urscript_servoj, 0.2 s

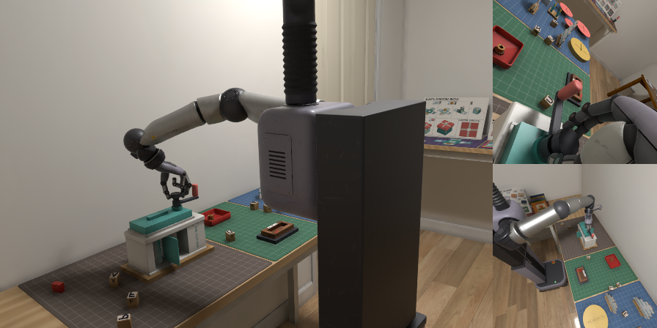R joints 105 -9 47 50 119 103 -23, 532 -11 195, 0 0 -100, -37 -93 0, 27, tips 14 19 105, 21 58 106, 5 58 105, -8 36 47. Torso joints 830. Base. Camera -437 639 552, 69 -68 -23, -71 -70 -5
servoj([1.8401, -0.1505, 0.8208, 0.8692, 2.0750, 1.7996, -0.4034])
rq_move(170)
set_thumb([0.014, 0.019, 0.105])
set_index([0.021, 0.058, 0.106])
set_middle([0.005, 0.058, 0.105])
set_ring([-0.008, 0.036, 0.047])
set_torso([0.830])
set_base([0.000, 0.000, 0.0000])

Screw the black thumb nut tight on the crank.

servoj([2.0046, -0.0353, 0.8239, 1.3191, 1.8117, 1.5090, -0.7106])
rq_move(144)
set_thumb([0.013, 0.014, 0.105])
set_index([0.021, 0.064, 0.106])
set_middle([0.005, 0.064, 0.105])
set_ring([-0.008, 0.036, 0.048])
